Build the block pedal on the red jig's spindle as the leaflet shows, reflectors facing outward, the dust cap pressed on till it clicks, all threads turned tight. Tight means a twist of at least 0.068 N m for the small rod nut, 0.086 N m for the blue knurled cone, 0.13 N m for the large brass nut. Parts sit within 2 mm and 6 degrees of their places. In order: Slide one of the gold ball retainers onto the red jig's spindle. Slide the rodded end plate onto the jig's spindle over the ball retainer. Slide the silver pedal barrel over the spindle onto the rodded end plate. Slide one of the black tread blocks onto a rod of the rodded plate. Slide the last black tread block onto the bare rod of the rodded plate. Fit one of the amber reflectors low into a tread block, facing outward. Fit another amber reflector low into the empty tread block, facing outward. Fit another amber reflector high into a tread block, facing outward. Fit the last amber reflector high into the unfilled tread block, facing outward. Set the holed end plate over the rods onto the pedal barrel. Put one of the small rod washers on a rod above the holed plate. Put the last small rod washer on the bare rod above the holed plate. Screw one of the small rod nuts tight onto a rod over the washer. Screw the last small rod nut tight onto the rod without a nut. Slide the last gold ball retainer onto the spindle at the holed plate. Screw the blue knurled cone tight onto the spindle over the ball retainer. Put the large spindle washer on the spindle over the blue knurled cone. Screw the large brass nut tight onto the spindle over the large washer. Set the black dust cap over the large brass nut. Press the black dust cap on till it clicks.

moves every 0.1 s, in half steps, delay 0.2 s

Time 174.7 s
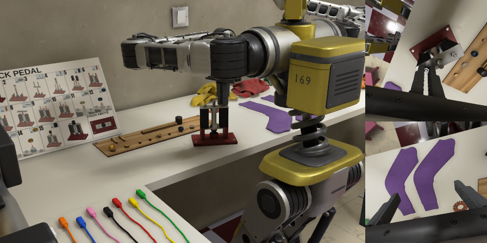C521 R596575595500600500418500442110e666539591 L532597547500600500431500572009e468547515

L500500500499614498500e500492500
L500500500499614498500
L500500500500614500500
L500500500502616499500
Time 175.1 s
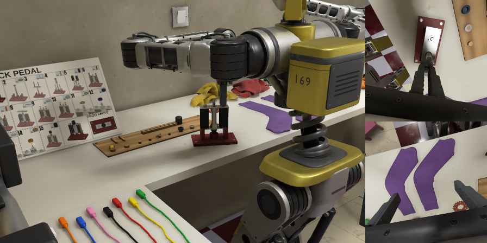C521 R596575595500600500418500443110e666539591 L532597547500600500521500598009e467546515

L500500500502616499500
L501500502500614500500
L501500502500614500500e497494499
L500500500500614500500
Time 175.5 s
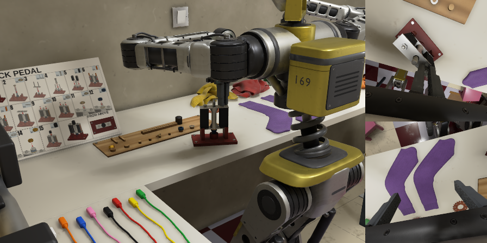C521 R596575595500600500418500443110e666539591 L532597547500600500588500547009e468546515

L500500500500614500500
L500500500500614500500
L500500500499612498500
L500500500499592498500
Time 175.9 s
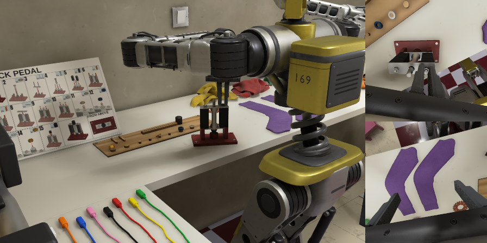C521 R596575595500600500418500442110e666538591 L532597547500600500593500463009e468546515

L500500500500564500500
L500500500500534500500
L500500500500512500500
hold
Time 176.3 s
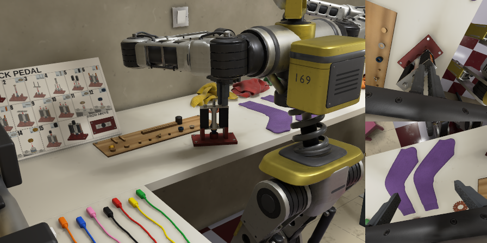C521 R596575595500600500418500443110e666538591 L532597547500600500563500422009e468546515

hold
L500500500500474500510
L500500500500446500507
L500500500500420500500
